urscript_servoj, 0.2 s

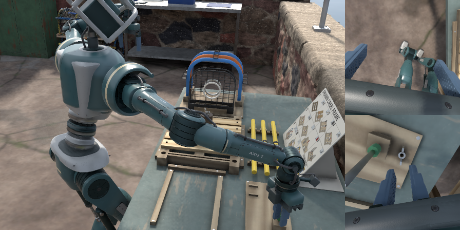R joints 86 97 -106 61 101 -73 -21, 251 -728 90, 1 0 -100, -28 -96 -1, 23. L joints 114 69 -86 102 -75 113 -128, 400 363 359, 0 -1 -100, 26 -97 1, 110. Torso joints 401. Base. Camera -523 -1183 826, 56 71 -43, 79 -61 2
servoj([1.5023, 1.6886, -1.8521, 1.0678, 1.7595, -1.2659, -0.3631]) # right
rq_move(202) # right
servoj([1.9859, 1.1984, -1.5004, 1.7754, -1.3072, 1.9797, -2.2387]) # left
rq_move(0) # left
set_torso([0.401])
set_base([0.000, 0.000, 0.0000])

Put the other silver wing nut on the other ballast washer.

servoj([1.4733, 1.6652, -1.8984, 1.0481, 1.8090, -1.2067, -0.3751]) # right
set_base([0.000, 0.000, 0.0001])
